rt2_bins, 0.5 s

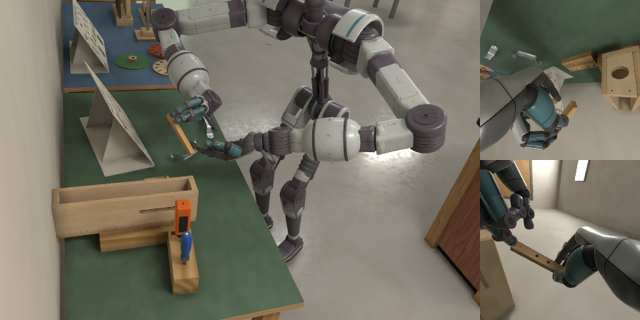R 754 5 1094, 99 2 -10, 6 61 79, 16, tips 22 37 154, 30 73 155, 6 74 155. L 711 110 1029, 83 -50 22, 16 61 77, 24, tips 22 -27 154, 22 -88 155, 9 -54 93. Base. Camera 1547 977 1888, -61 -52 -60, -71 69 13

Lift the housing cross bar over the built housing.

0 128 128 128 128 128 128 252 128 128 128 128 128 128 128 128 128 128 128 128 128 128 128 204 128 128 128 128 128 128 128 128 128 123 163 122
